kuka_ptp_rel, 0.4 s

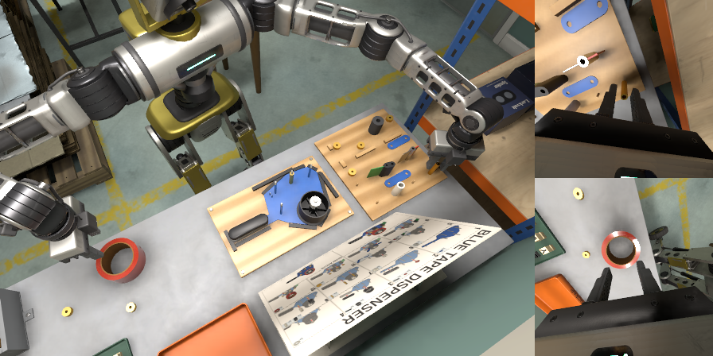R joints 112 103 -96 129 -84 105 -46, 264 -406 1005, 0 0 -100, -96 29 0, 44. L joints 84 38 -85 42 86 -87 -43, 583 390 905, 0 0 -100, 73 68 0, 25. Torso joints 403. Base. Camera 653 -209 1659, -38 26 -89, 61 79 -3

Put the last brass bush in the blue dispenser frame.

L: PTP_REL {A1 -0.20, A2 0.33, A3 -0.05, A4 0.75, A5 -0.28, A6 0.54, A7 0.45}
L: GRIP(7.0)
